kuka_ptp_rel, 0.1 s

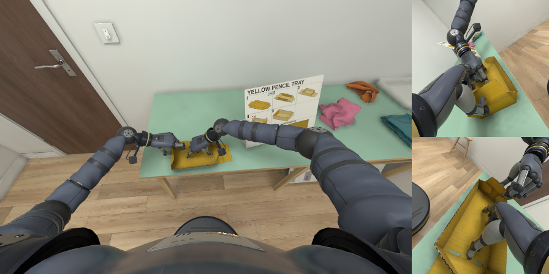R joints 61 19 -95 75 98 -42 -55, 472 36 10, 1 1 -100, -14 99 1, 76, tips 15 -17 120, 15 105 124, 6 44 74, -10 40 66, -21 39 60. L joints 18 39 -30 92 95 -62 -71, 460 137 66, 5 -35 -94, -13 93 -35, 28, tips 16 -18 106, 16 -78 108, 6 -44 75, -10 -40 66, -22 -39 60. Torso joints 754. Base. Head 0 55. Camera 119 0 675, 58 0 -82, 0 -100 0

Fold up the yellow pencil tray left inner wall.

R: PTP_REL {A1 0.01, A2 -0.03, A3 -0.02, A4 0.00, A5 -0.03, A6 0.00, A7 0.05}
R: GRIP(61.5)
L: PTP_REL {A1 -0.92, A2 -1.21, A3 0.94, A4 -1.95, A5 2.12, A6 -0.04, A7 -3.58}
L: GRIP(27.9)
